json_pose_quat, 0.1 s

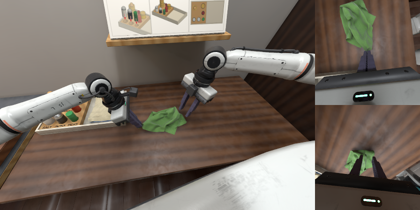R 421 -257 881, 4 18 -98, -96 -28 -9, 36. L 442 -33 845, -6 -34 -94, -99 17 0, 2. Base. Head -19 49. Camera 144 -25 1305, 62 -21 -75, -32 -95 0
{"right": {"position": [0.421, -0.257, 0.881], "rotation": [0.082, -0.799, 0.595, 0.037], "gripper": 0.036}, "left": {"position": [0.442, -0.033, 0.845], "rotation": [0.133, 0.635, -0.753, 0.112], "gripper": 0.002}, "base": [0.000, 0.000, 0.000], "head": [-0.329, 0.850]}

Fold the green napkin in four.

{"right": {"position": [0.423, -0.265, 0.875], "rotation": [0.076, -0.760, 0.642, 0.059]}, "left": {"gripper": 0.005}, "head": [-0.327, 0.850]}
